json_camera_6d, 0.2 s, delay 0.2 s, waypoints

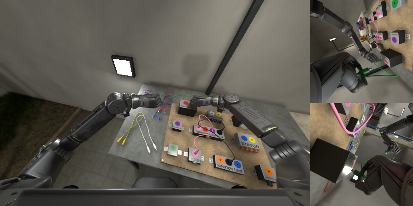R 240 -24 666, -43 -35 83, -89 35 -30, 0, tips 15 30 90, 16 49 91, 5 37 53, -9 36 47, -18 35 43. L 15 -23 519, 49 -37 79, -87 -31 39, 1, tips 14 -29 89, 16 -47 91, 5 -38 53, -8 -35 47, -18 -35 43. Base. Head 0 50. Camera 619, 0 -64 -77
{"right": {"position": [0.240, -0.024, 0.666], "rotation": [0.187, 0.868, 0.459, -0.885, 0.352, -0.305], "gripper": 0.000, "thumb": [0.015, 0.030, 0.090], "index": [0.016, 0.049, 0.091], "middle": [0.005, 0.037, 0.053], "ring": [-0.009, 0.036, 0.047], "little": [-0.018, 0.035, 0.043]}, "left": {"position": [0.015, -0.023, 0.519], "rotation": [-0.103, 0.875, 0.473, -0.866, -0.312, 0.389], "gripper": 0.001, "thumb": [0.014, -0.029, 0.089], "index": [0.016, -0.047, 0.091], "middle": [0.005, -0.038, 0.053], "ring": [-0.008, -0.035, 0.047], "little": [-0.018, -0.035, 0.043]}, "base": [0.000, 0.000, 0.000], "head": [0.001, 0.873]}

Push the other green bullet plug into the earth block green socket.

{"right": {"position": [0.241, -0.020, 0.671], "rotation": [0.189, 0.868, 0.460, -0.885, 0.354, -0.303], "gripper": 0.000, "thumb": [0.017, 0.044, 0.082], "index": [0.019, 0.034, 0.081], "middle": [0.005, 0.037, 0.053], "ring": [-0.009, 0.035, 0.047], "little": [-0.018, 0.034, 0.043]}, "left": {"position": [0.015, -0.023, 0.519], "rotation": [-0.103, 0.875, 0.473, -0.866, -0.312, 0.390], "gripper": 0.000, "thumb": [0.017, -0.044, 0.081], "index": [0.019, -0.033, 0.082], "middle": [0.005, -0.038, 0.053], "ring": [-0.008, -0.035, 0.047], "little": [-0.018, -0.034, 0.043]}, "base": [0.000, 0.000, 0.000], "head": [-0.002, 0.874]}
